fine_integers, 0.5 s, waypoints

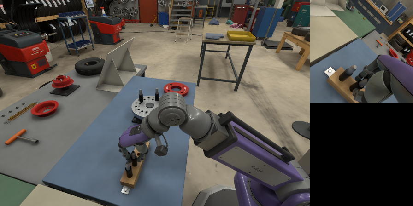R 567 85 60, 0 0 -100, 100 4 0, 15, tips 15 30 122, 24 60 122, 7 61 123, -8 31 78, -18 32 70. Camera 441 361 492, 16 -79 -59, -98 -19 -1
56714,8538,6005,-21761,-22628,-20,1500,1490,3028,12180,2422,5978,12231,663,6078,12277,-820,3114,7824,-1801,3224,7024

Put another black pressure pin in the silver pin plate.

56711,8538,6021,-21762,-22629,-24,0,1509,3923,11943,2299,5823,12140,555,5499,12110,-812,2953,7233,-1658,3092,6418
